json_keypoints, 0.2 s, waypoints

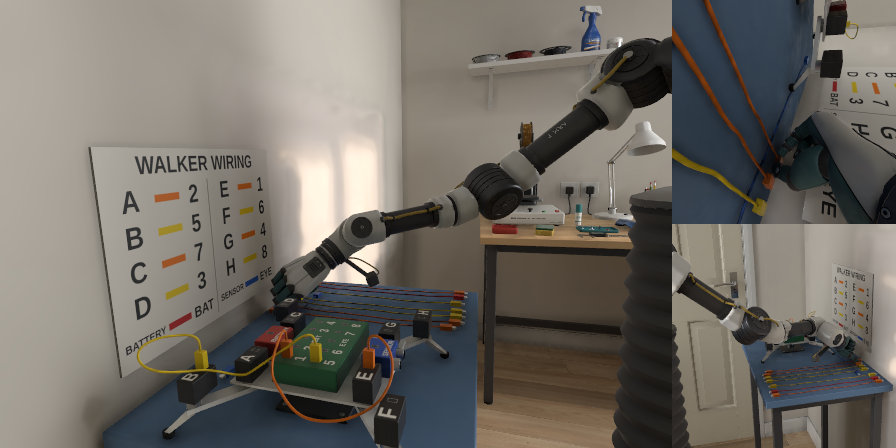R 558 -641 13, 37 -63 -68, 87 50 0, 0, tips 15 36 124, 16 60 125, 6 43 73, -10 40 65, -21 39 59. Base. Camera 951 83 324, -60 -78 -16, -79 61 -4
{"arm": {"points": [514.5, -565.1, 94.5, 549.6, -646.1, 12.6, 567.2, -635.9, 12.6], "thumb": [14.9, 36.1, 124.0], "index": [15.6, 59.6, 125.3], "middle": [6.5, 43.5, 72.7], "ring": [-9.8, 40.4, 65.2], "little": [-21.1, 38.8, 58.5]}, "base": [0.0, 0.0, 0.000]}

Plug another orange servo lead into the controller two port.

{"arm": {"points": [513.9, -565.0, 92.4, 548.7, -645.9, 10.2, 566.0, -635.8, 10.1], "thumb": [16.6, 50.9, 118.7], "index": [18.5, 43.8, 119.7], "middle": [6.5, 43.5, 69.7], "ring": [-9.8, 40.4, 62.2], "little": [-20.0, 38.7, 56.6]}}
